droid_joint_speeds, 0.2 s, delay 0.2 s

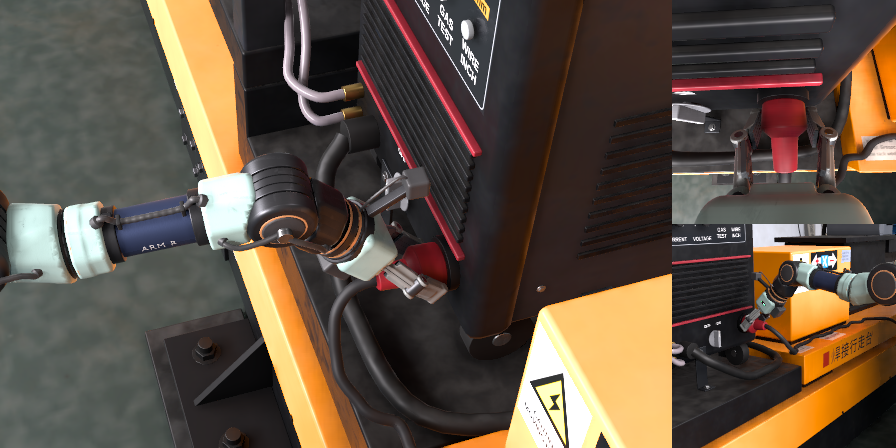R joints 25 35 63 7 -53 -10, 643 -277 625, 68 -21 -71, -30 -95 0, 54. Torso joints 16. Base. Camera 87 -861 1594, 40 53 -75, 81 -58 2

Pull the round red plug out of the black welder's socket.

[-0.11, -0.27, 0.43, -0.10, -0.17, 0.16, 0.54, 0.001, 0.002, -0.002, 0.00]
